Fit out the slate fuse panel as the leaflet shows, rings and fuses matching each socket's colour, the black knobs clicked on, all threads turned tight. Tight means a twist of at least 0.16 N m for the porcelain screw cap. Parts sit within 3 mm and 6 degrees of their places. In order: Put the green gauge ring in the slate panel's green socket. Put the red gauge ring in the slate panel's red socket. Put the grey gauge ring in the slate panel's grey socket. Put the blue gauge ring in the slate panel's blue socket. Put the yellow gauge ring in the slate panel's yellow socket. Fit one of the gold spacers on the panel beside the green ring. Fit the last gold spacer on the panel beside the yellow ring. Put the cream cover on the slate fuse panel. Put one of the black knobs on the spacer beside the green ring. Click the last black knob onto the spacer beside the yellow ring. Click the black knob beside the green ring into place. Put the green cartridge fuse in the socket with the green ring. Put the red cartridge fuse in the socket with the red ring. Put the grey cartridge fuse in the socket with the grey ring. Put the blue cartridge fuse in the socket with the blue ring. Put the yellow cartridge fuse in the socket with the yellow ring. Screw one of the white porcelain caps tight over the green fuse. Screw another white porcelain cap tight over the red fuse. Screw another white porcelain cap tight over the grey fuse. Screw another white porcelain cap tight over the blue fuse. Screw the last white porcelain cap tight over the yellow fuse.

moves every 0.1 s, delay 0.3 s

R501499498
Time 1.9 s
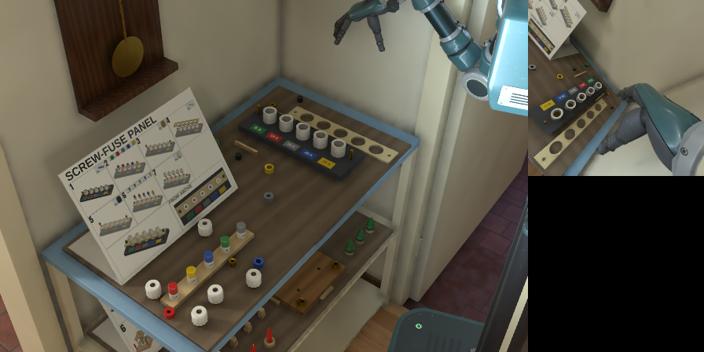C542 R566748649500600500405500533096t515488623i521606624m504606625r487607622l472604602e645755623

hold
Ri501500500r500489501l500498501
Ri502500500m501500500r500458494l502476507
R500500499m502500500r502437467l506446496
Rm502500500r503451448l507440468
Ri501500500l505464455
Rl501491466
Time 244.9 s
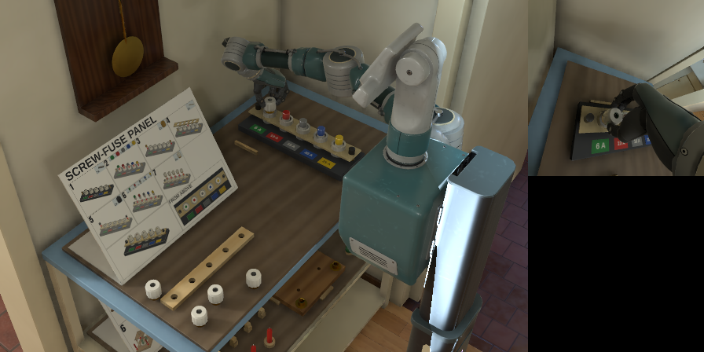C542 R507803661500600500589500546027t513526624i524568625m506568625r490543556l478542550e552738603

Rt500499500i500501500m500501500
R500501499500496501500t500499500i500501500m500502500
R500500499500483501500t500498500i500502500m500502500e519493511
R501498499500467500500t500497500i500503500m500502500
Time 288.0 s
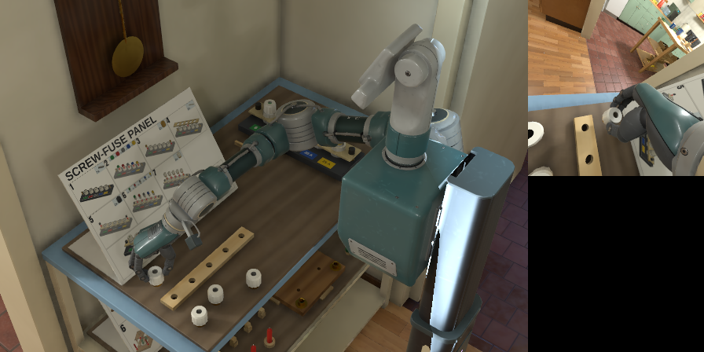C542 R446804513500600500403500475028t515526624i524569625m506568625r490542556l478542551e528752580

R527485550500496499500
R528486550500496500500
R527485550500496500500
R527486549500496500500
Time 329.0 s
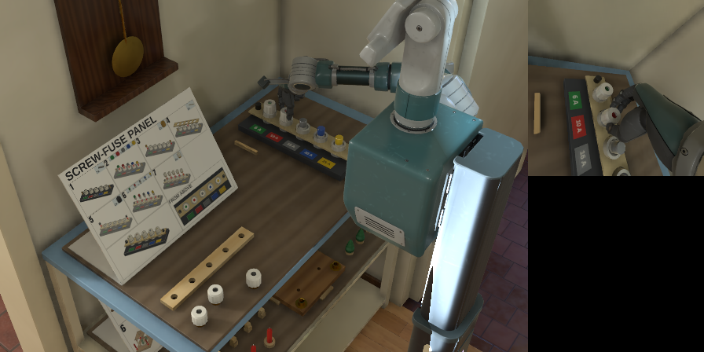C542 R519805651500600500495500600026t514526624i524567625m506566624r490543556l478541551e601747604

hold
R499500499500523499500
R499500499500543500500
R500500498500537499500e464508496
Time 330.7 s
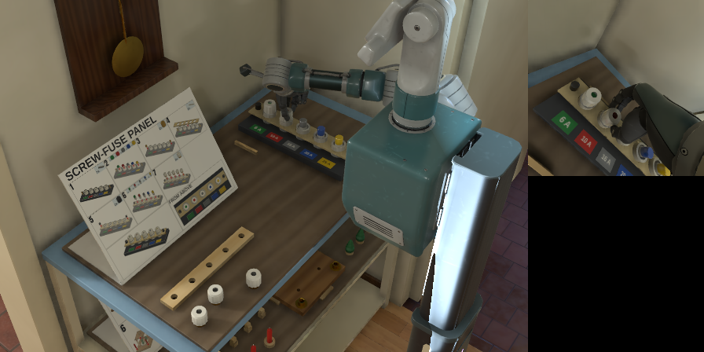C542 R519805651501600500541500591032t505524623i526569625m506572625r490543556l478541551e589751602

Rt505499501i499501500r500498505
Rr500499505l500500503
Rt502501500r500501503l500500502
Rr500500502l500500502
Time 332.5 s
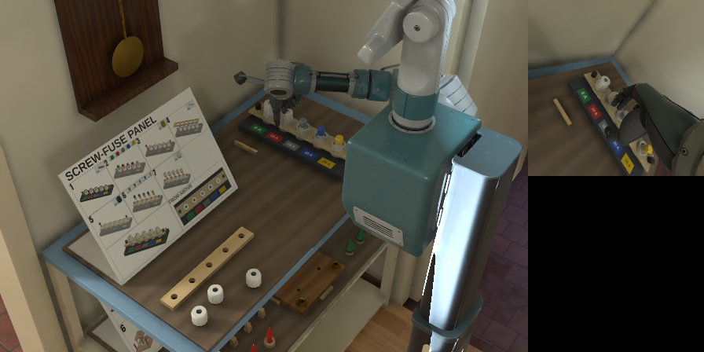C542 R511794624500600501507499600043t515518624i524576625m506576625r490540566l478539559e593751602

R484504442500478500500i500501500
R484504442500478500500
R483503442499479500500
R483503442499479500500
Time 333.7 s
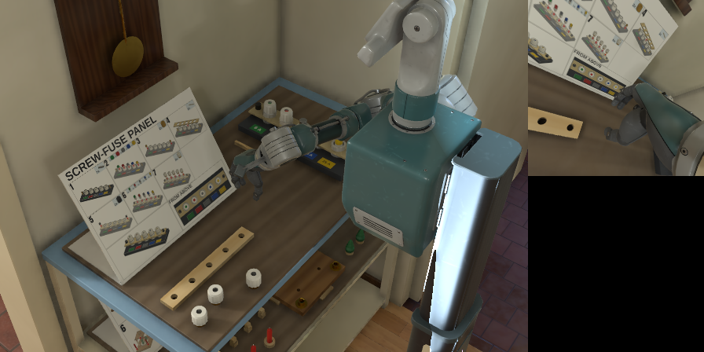C542 R492798558500600501429500571046t515517624i524578625m507578625r490540566l478539559e572762591

R483503442500479500500e471504480
R483504442499479500500e471504479
R483505442499479500500e472503478
R484508443500479500500e473503477
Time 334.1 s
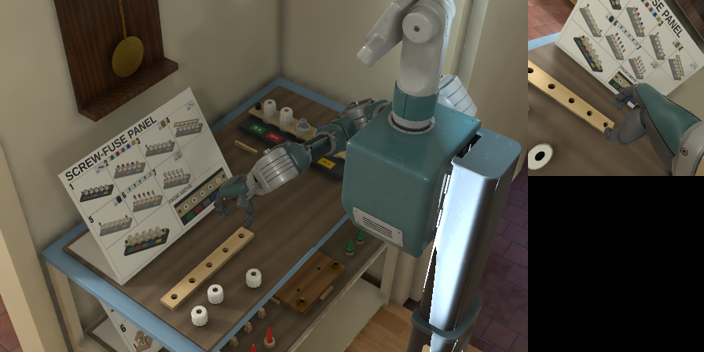C542 R484799532500600501410500544047t515516624i524578625m506578625r490540566l478539559e560765584

R485511445500480501500e475502476
R488516455499484501500
R492519469499489500500
R496514485500494500500
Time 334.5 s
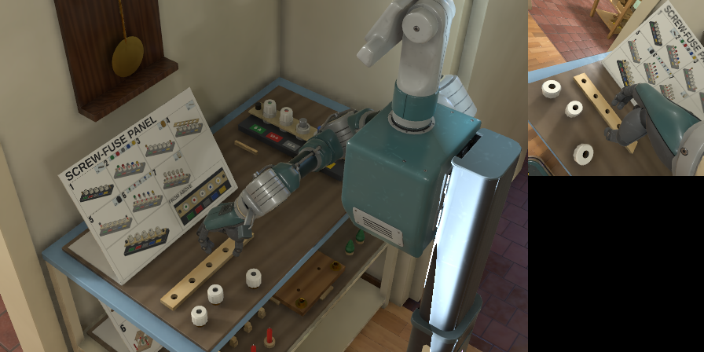C542 R478802509500600501401500516047t515516624i524578625m506578625r490540566l478539559e549766574

hold
hold
R501500500
hold
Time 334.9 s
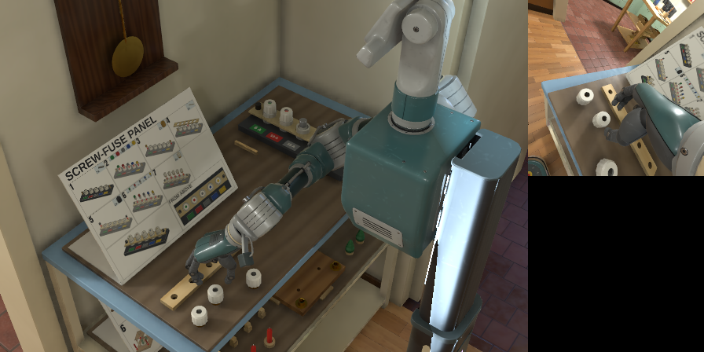C542 R475807501500600501400500506047t515516624i524578625m506578625r490540566l478539559e546767570

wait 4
R501501500
hold
hold
hold
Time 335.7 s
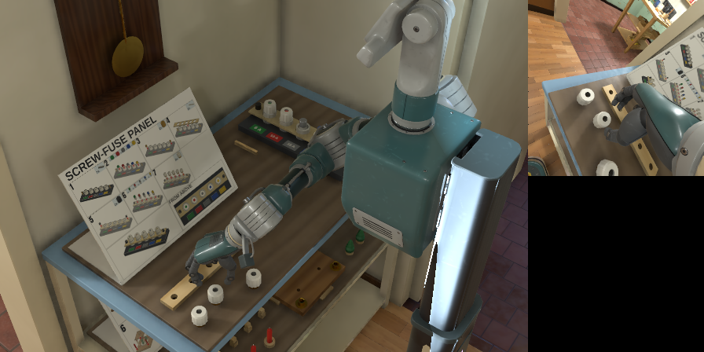C542 R476808501500600501400500506047t515516624i524578625m506578625r490540566l478539559e547767570

R502507496
R503515494
R503520494
R502519497
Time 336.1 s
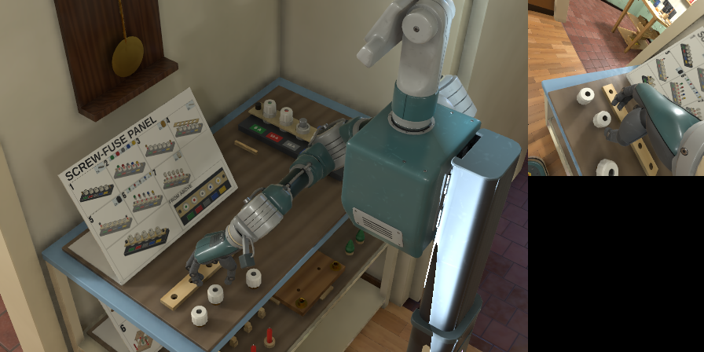C542 R476809501500600501400500506047t515516624i524578625m506578625r490540566l478539559e547768570

R501512499
R501505499
hold
R500500499
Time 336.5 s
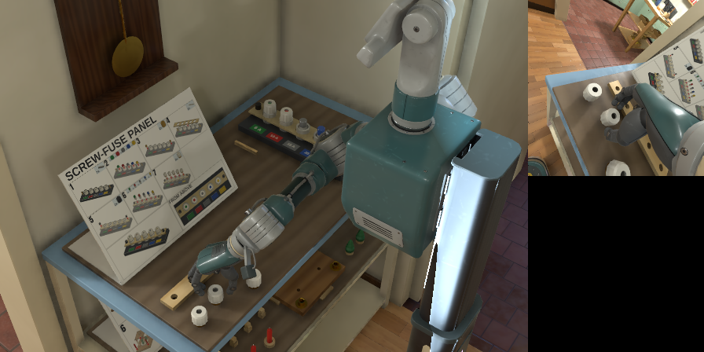C542 R477816500500600501400500506047t515516624i524578625m506578625r490540566l478539559e549770568

hold
Rt500505500i500495500m500495500
Rt500511500i500489500m500489500
Rt500511500i500489500m500488500
Rt500501500i499500500m500499500
Rt501505499i499499499m500500499r500500499l500500499
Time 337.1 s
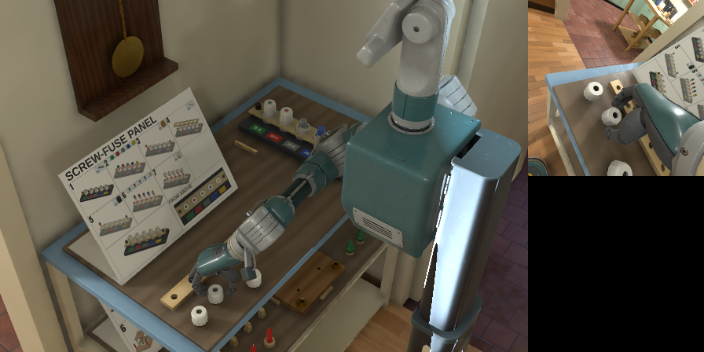C542 R477816500500600501400500506032t515523624i524570625m507570625r490540566l478539559e549770568

Rt501513497i499495499m499496498r500500497l501500497
Rt502518495i499492498m499492497
Rt501515496i499491498r500500497l501501497
Rt501516496i499489498m500491497r500500497
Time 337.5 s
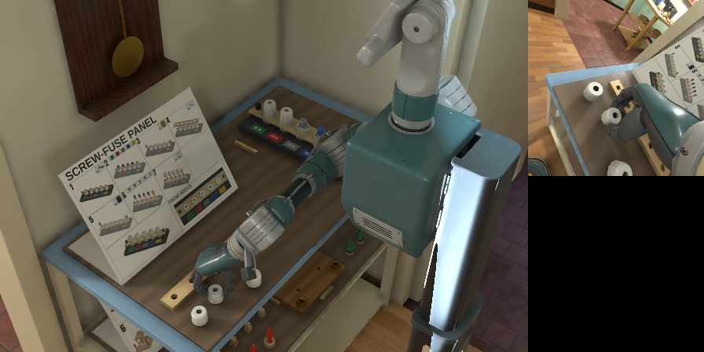C542 R476816500500600501400500506028t515526624i523570625m506569625r490540564l479539557e549770568

Rl500500498
Rr500500497l500500498
Rm500492498l500500498
Rr500500497l500501498
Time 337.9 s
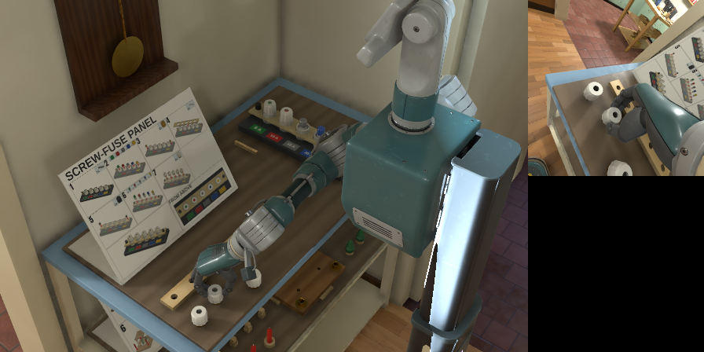C542 R476816500500600501400500506027t515526624i523569625m506567624r491540561l479540555e549770568

R501498499
R501490499e495495503
R501480500t501517495r499501499l500501498e493491506
R503470508500497500500
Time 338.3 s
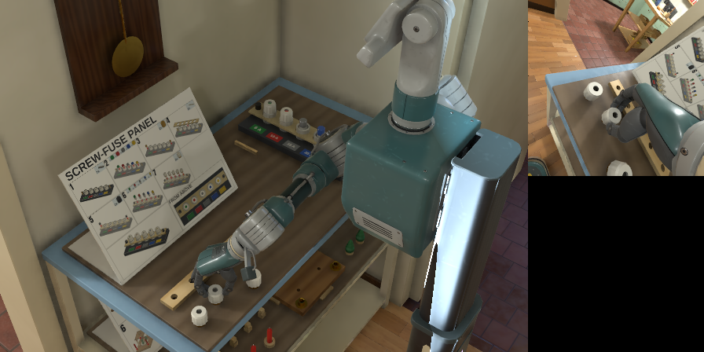C542 R477816500500600501400500506027t515526624i523569625m506567625r491540558l479541552e549770568

R507466519500494500500
R514471535500490500500r500502499
R518480546500487500500
R521487554500485500500e540471553
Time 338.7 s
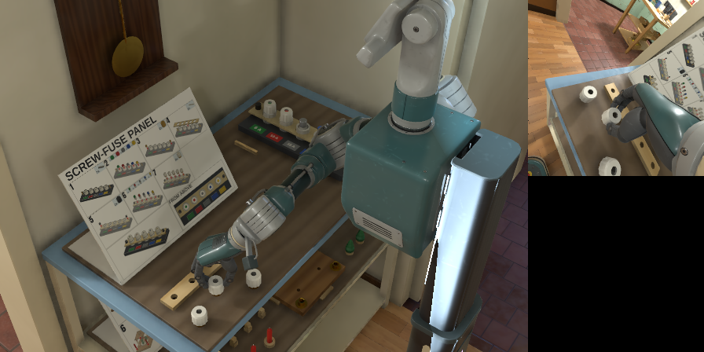C542 R478804505499600501400499501027t515526624i523569625m506567625r490541557l478542551e548766573

R522490554500485500500e544467551
R521492554499485499500
R521493553499484499500
R520493554500484500500
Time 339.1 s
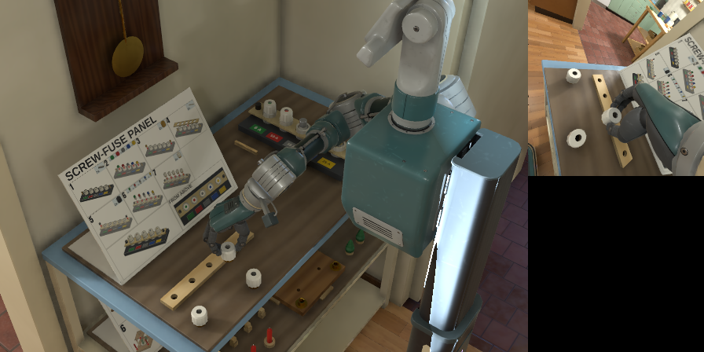C542 R487799526499600501402499480027t515526624i523569625m506567625r490542556l478542550e562755593

R521493554500484500500
R521494554500484499500
R521494554500484500500
R521494553500485500500
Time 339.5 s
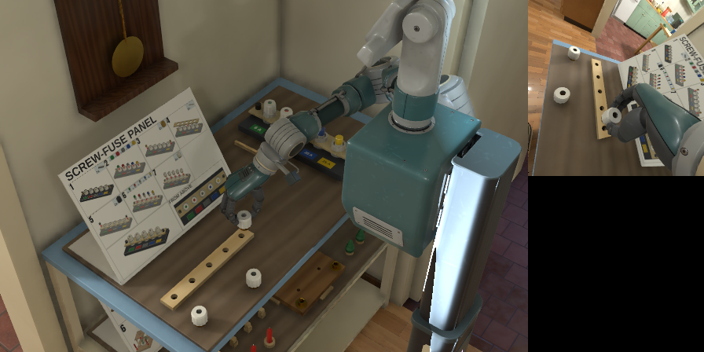C542 R494797546499600500408500462027t515526624i523569625m506567625r490542556l478542550e581741607

R521493553500485500500
R521493553500484500500
R521493553500484500500e523486501
R521493553500484500500e517490500
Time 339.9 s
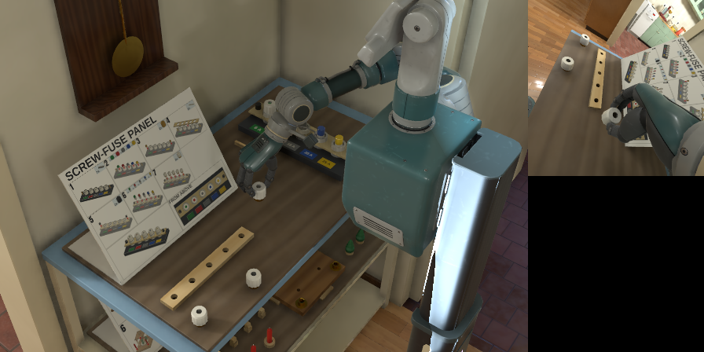C542 R503794571499600501419500441027t515526624i523569625m506567625r490542556l478542550e597729611

R521493553500483500500e512492500
R521493553500483500500
R521493553500484500500
R521493553500484499500
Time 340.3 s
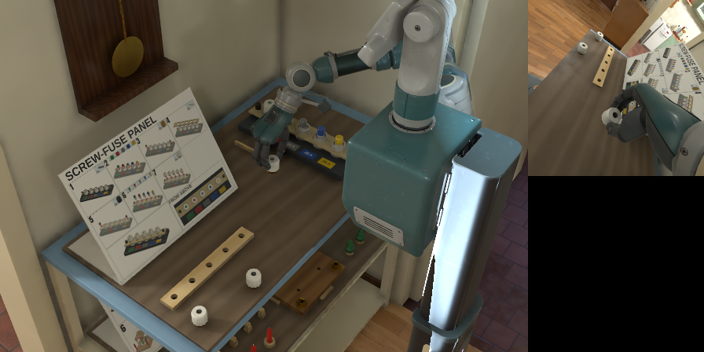C542 R510792591499600500432499427027t515526624i523569625m506567625r490542556l478542550e605725611

R521494553500484499500
R521494554500484500500
R521496554501484500500e479498503
R521499554501484499500
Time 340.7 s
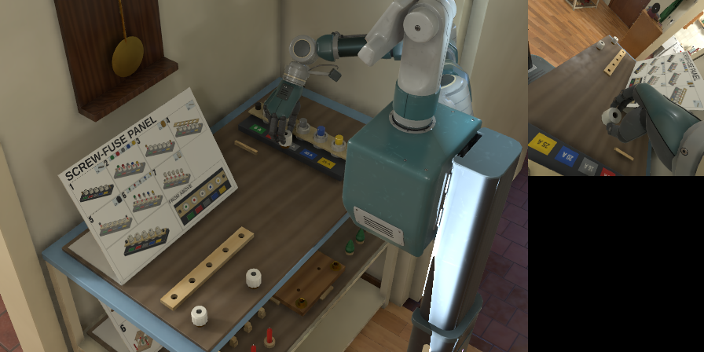C542 R519790613499600499450499414027t515526624i523569625m506567625r490542556l478542550e604724611

R520502551501485499500
R516509540501488499500
R511514527501491499500
R506511513
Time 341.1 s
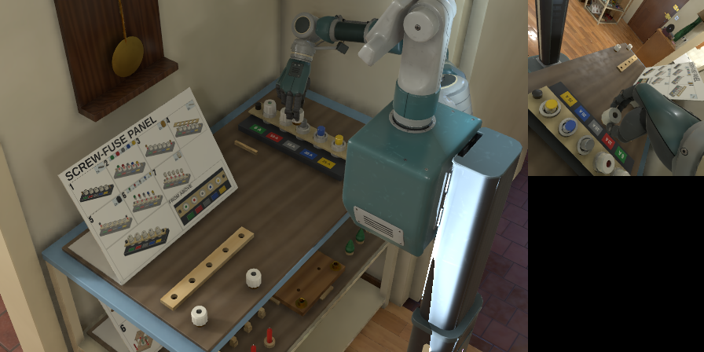C542 R528789637499600499471498404027t515526624i523569625m506567625r490542556l478542550e595724612

hold
R501500499502499500500
hold
hold
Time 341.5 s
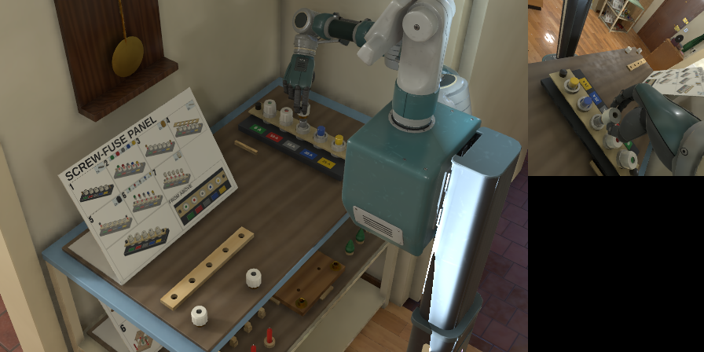C542 R530793643499600499477499403027t515526624i523569625m506567625r490542556l478542550e587726612

hold
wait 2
R500499497
R500498497
R500498497
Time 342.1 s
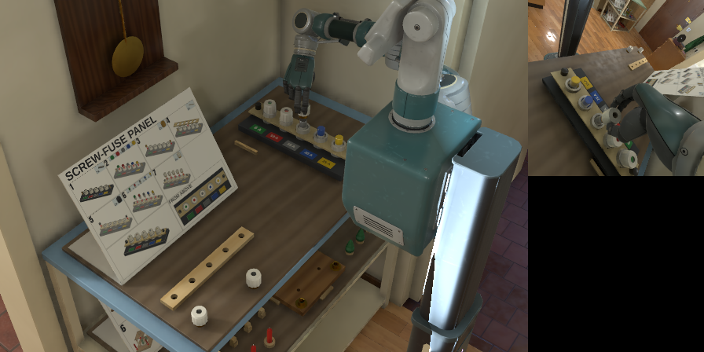C542 R530793643499600500477500403027t515526624i523569625m506567625r490542556l478542550e588726612

hold
hold
hold
R502504498
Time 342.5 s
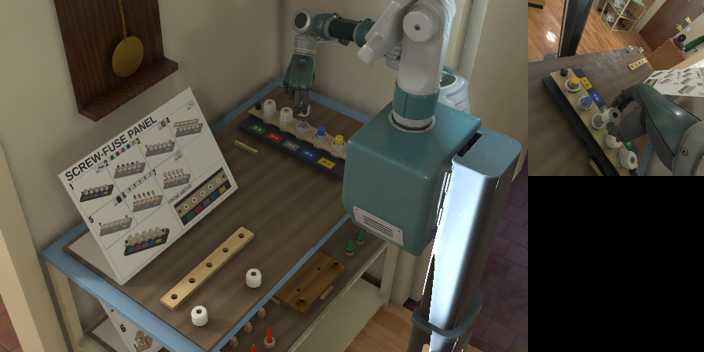C542 R530793643499600500477500403027t515526624i523569625m506567625r490542556l478542550e588726612

R503509498
R502513498
R501513498
R500513498
R500512498
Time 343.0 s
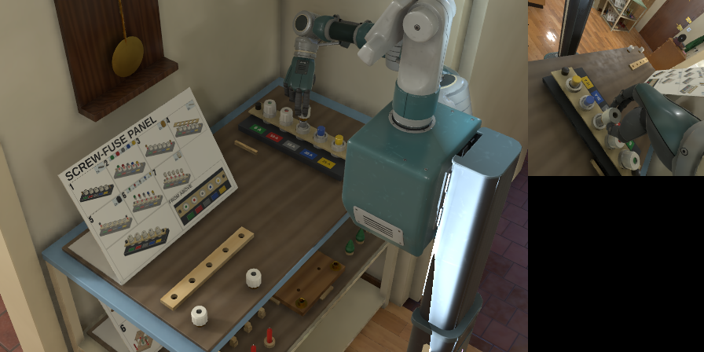C542 R531797643499600500477500403027t515526624i523569625m506567625r490542556l478542550e588728611

R501510498t502517496i499489497
R501507498
hold
hold
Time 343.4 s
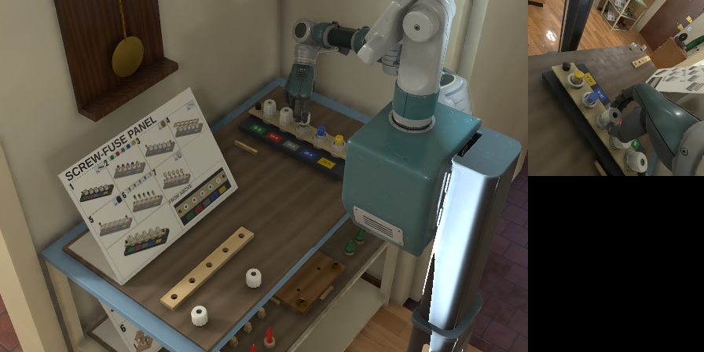C542 R531802643499600500477500403027t515526624i524569625m506567625r490542556l478542550e586730611

R501500498
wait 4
R501500499500523500500e522498502
R500500499500546499500
R501499499500559500500
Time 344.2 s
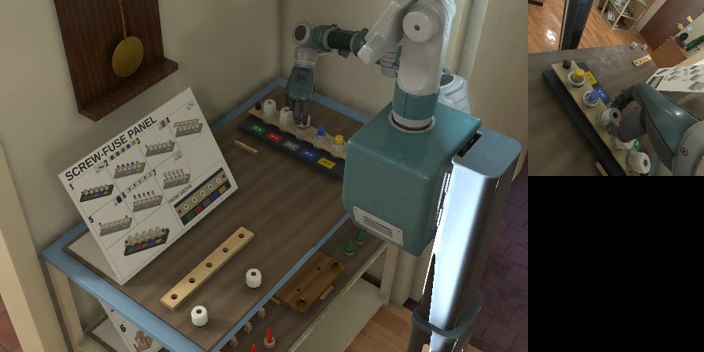C542 R530802643499600500477500403027t515526624i524568625m506567625r490542556l478542550e585731610

R501499499500560500500
R501499499500559501500e556485493
R501499499500557501500
R501500499500548501500e532481494
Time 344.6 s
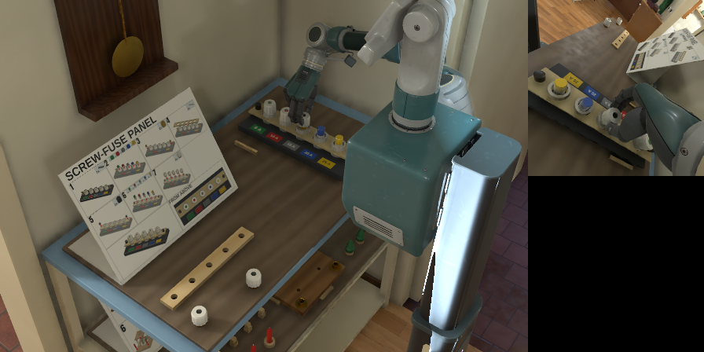C542 R530803643500600500427501432027t514526624i524568625m506567625r490542556l478542550e607728610

R500500499500538501500t504517495
R500500499501531500500
R500500499501529500500
R500500499500528500500
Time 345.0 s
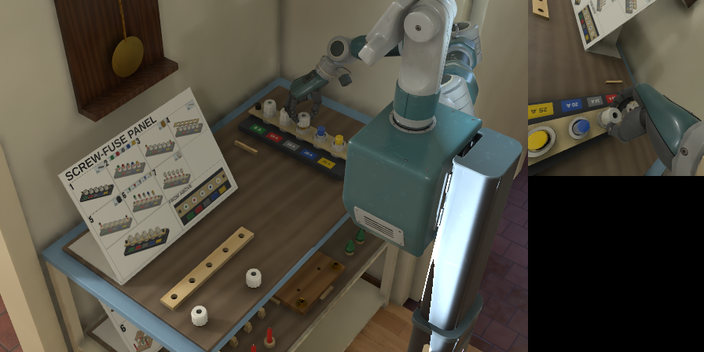C542 R531803643500600500400500496027t514526624i524568625m506567625r490542556l478542550e621721608

R501500498500528501500e502495500
R500500498500527500500
R500500498501527500500
R500500499500530500500
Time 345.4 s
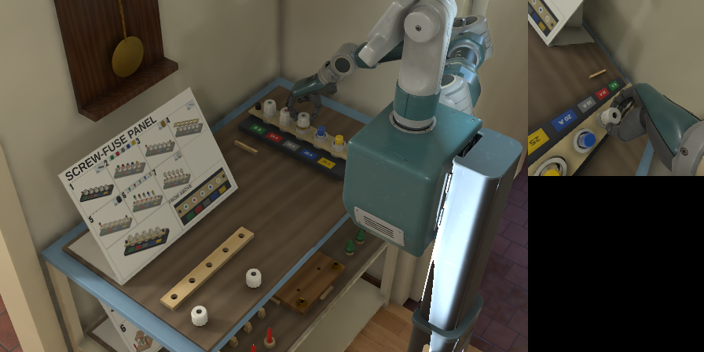C542 R531803643501600500406501535027t516525624i524568625m506567625r490542556l478542550e623718607

R500500499500537500500
R500500499500543500500
R500500499501550500500
R500500499501555500500e466514508
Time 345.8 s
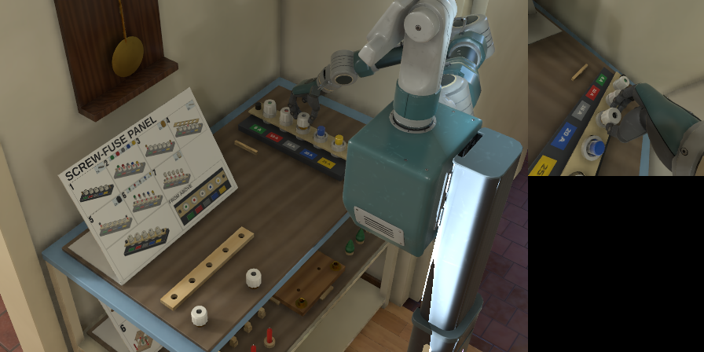C542 R531803642501600500432501574027t516525624i524568625m506567625r490542556l478542550e622720607

R500500499501559499500
R500500500500560499500t502519495m500495498
R500500499500560499500
R500500499500559499500e451516500
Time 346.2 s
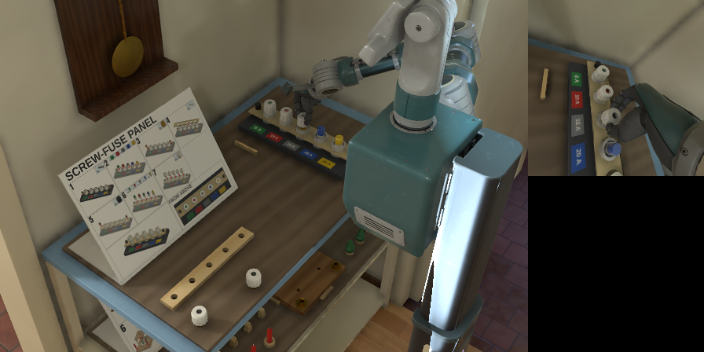C542 R531803642500600500498500600027t515524624i524567625m506566625r490542556l478542550e610725610

R500500499500544499500
hold
R501500499500506500500
Rt506519495m500494498
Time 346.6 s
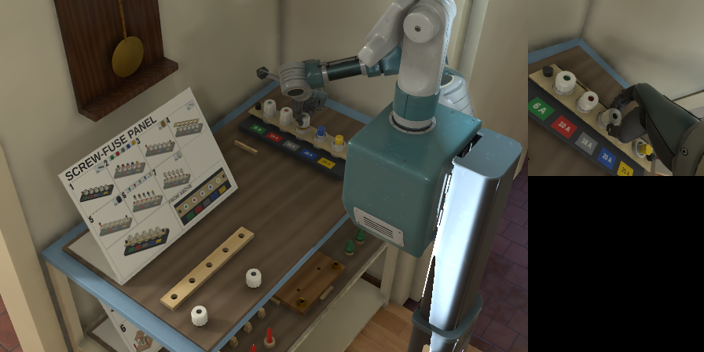C542 R531803642500600500563500577027t513524624i524567625m506567625r490542556l478542550e593732610

hold
Rt504513498i499495499m500496499
R500499500499498500500t500503500i500499500m500499500
Rt499500500i500501500m500501500
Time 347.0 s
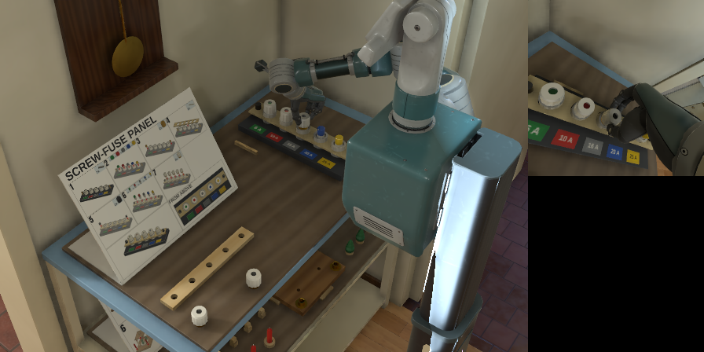C542 R531803642500600501571499570027t513524624i524567625m507567625r490542556l478542550e592732610

Rt500499500i500501500m500502500
R500500499500493500500t500499500i500502500m500503500
R499499498500473500500t500499500i500503500m500503500
R500498498500453500500t501497500i500505500m500505500r500499502l500499501
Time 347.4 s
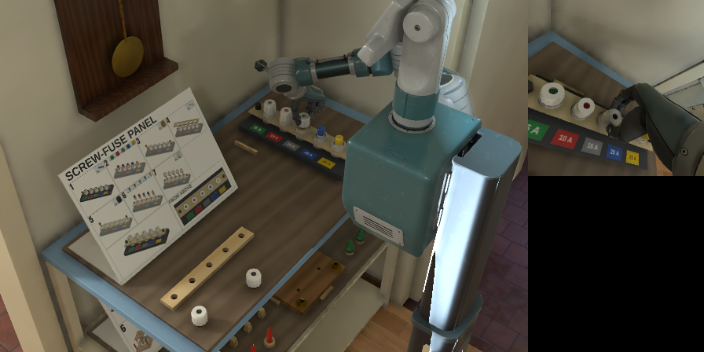C542 R531803643500600500570500571031t513522624i524568625m507568625r490542556l478542550e592732610

R501497497500443500500t502497500i500505500m500505500r500497503l500498505e545482500
R501497497500442500500t502498500r500499506l500499504
R500497498500442500500r500499504l501498504
R500497498500443500500l501499504
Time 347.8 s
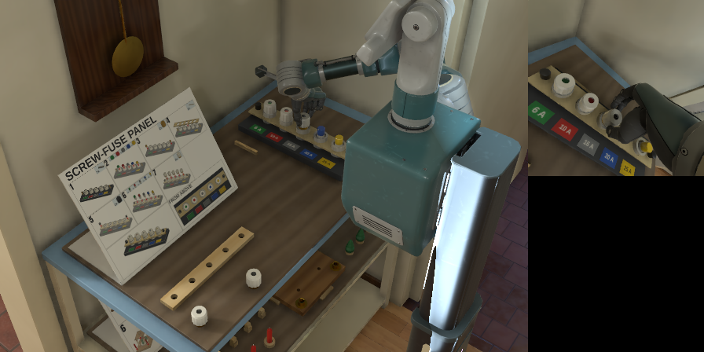C542 R530803643500600500534500594038t513520624i524572625m507572625r490542557l478541551e604728611

R500497498500446501500r500500502l501499504
R500498498499451501500r500500502l500500503e522483495
R500498499500458501500r500500502
R500497499500465501500r500500502
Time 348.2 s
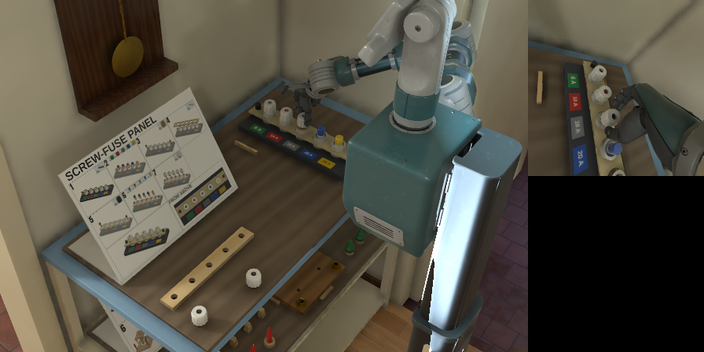C542 R531802642501600500450500586041t515519624i524574625m507575625r490540563l479539558e620722608

R501498499500470501500r500500502
R500498499500472501500
R500499499500473501500
R499499499500473501500
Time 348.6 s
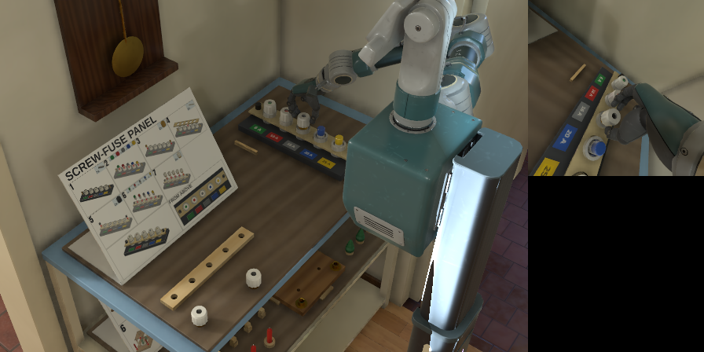C542 R531802642501600500416501554041t515519624i524574625m507575625r490540565l479539559e624717607

R500499499500472500500
R500499498500472500500e491512502
R499499498500468500500e490519500
R500500498500459501500e480526502
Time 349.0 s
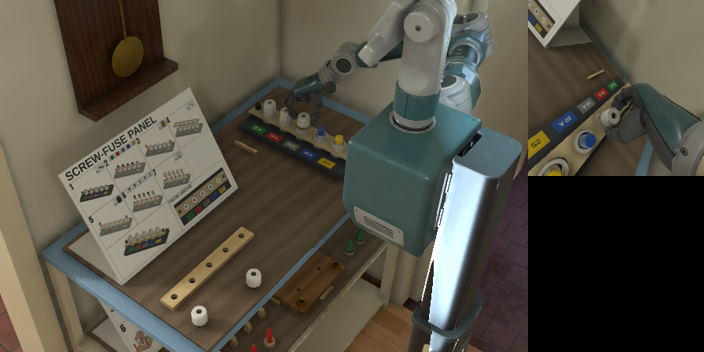C542 R531802643500600500402500520041t515519624i524574625m507575625r490540566l479539559e622718608

R500500498500451501500
R500500499500446501500
R499500499500443500500t500504500i500497500m500497500
R500500499501441500500t500509500i500492500m500492500
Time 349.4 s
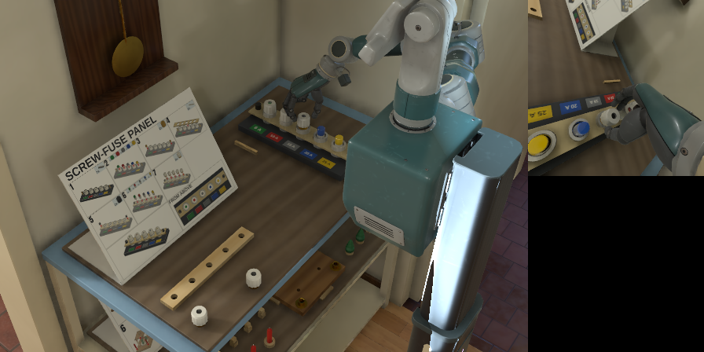C542 R531802643500600500407500463041t515519624i524574625m507575625r490540566l479539559e615726609

R500500498501446499500t500502500i500499500m500499500
R501499498500466499500t501508498i499497499m500497499r500500499l500500499
R501499498500492498500t501514496i499494498m500495498r500500497l501500497
R502499499501523499500t501519495i499492499m499492498e523497501
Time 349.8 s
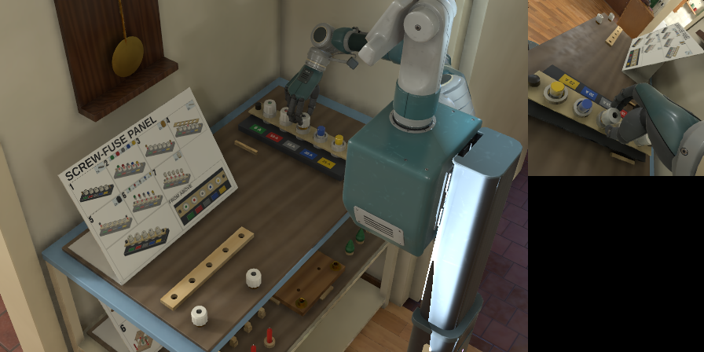C542 R530803643498600500459499409032t515524625i524570625m507570625r490540566l479539559e592732610

R502499498501546499500r500500497l501501497
R502498498501557499500t502518495i499491498m499493498r500500497
R501499498500559499500i499490498m500491498r500500497l500500498
R500499498500555500500t504518495r500500497l500500498e550484492
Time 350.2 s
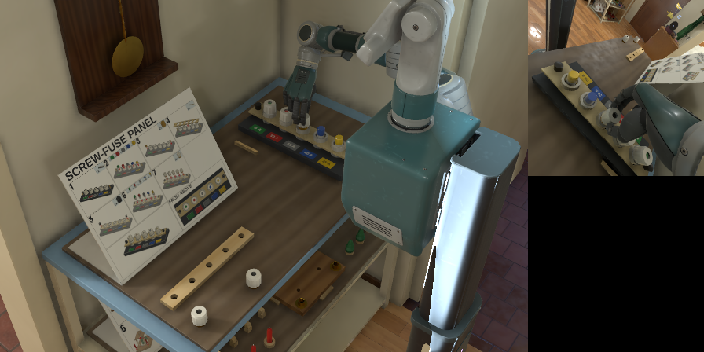C542 R531803643499600500451499413028t514526624i523569625m506569624r490540563l479539557e598731610

R500499498501550500500r500500497l500500498
R500499498501544500500
R500499498501537500500t504519495m500492497r500501498l500501498
R500499498501532500500
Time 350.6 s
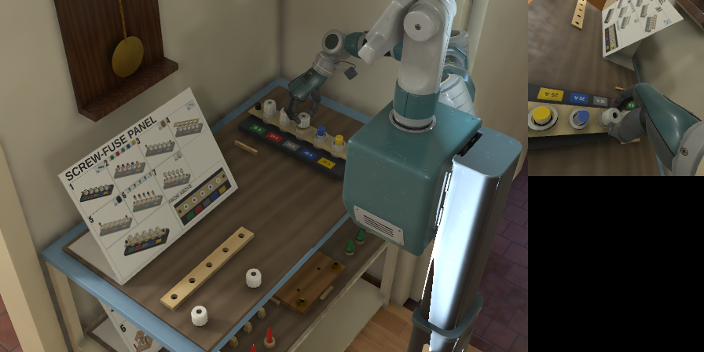C542 R531803642500600500402500480028t514526624i523569625m506568625r490540559l479540554e618726608

R500500498501530500500
R500500498500530500500t504519495r499501499l500501499
R500499498500530500500
R499500498501530500500
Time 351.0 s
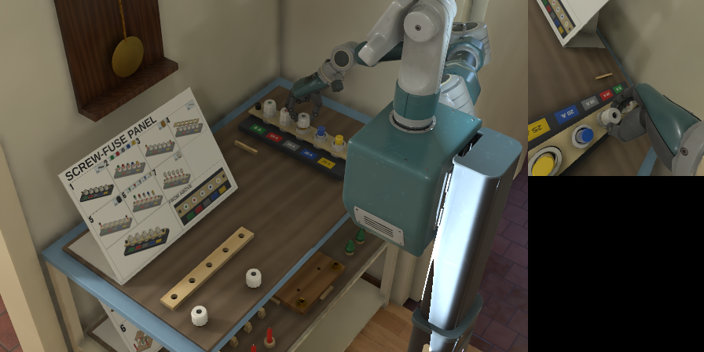C542 R531803642500600500404500526028t515526624i523569625m506568625r491541557l479541552e624722606

R499500498501531500500r500502499
R499500498501535500500
R499500499501543499500
R499499499501551499500
